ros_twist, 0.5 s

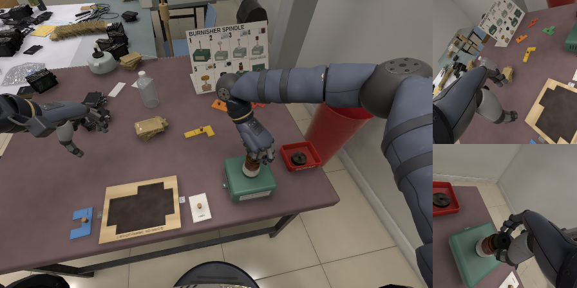R 474 -109 200, -1 0 -100, -65 -76 0, 41, tips 15 19 124, 24 75 125, 6 75 125, -10 40 66, -21 39 60. L 420 319 322, 0 -1 -100, -95 30 0, 64, tips 15 -7 125, 24 -86 126, 6 -86 125, -10 -40 66, -22 -39 60. Base. Head 2 53. Camera 124 2 713, 60 2 -80, 3 -100 0

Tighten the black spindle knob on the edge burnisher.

right_twist: {linear: {x: 0.000, y: 0.001, z: 0.000}, angular: {x: 0.00, y: 0.00, z: -0.18}}
right_gripper: {position: 0.015}
right_thumb: {thumb_x: 0.003, thumb_y: 0.030, thumb_z: -0.008}
right_index: {index_x: -0.002, index_y: -0.010, index_z: -0.002}
right_middle: {middle_x: 0.000, middle_y: -0.008, middle_z: -0.004}
right_ring: {ring_x: 0.000, ring_y: 0.001, ring_z: -0.008}
right_little: {little_x: 0.002, little_y: 0.001, little_z: -0.008}
left_twist: {linear: {x: 0.000, y: 0.000, z: 0.000}, angular: {x: 0.00, y: 0.00, z: 0.00}}
left_gripper: {position: 0.064}
left_thumb: {thumb_x: 0.000, thumb_y: 0.000, thumb_z: 0.000}
left_index: {index_x: 0.000, index_y: 0.000, index_z: 0.000}
left_middle: {middle_x: 0.000, middle_y: 0.000, middle_z: 0.000}
left_ring: {ring_x: 0.000, ring_y: 0.000, ring_z: 0.000}
left_little: {little_x: 0.000, little_y: 0.000, little_z: 0.000}
cmd_vel: {linear: {x: 0.000, y: 0.000}, angular: {z: 0.000}}
head: {pan: 0.00, tilt: 0.00}
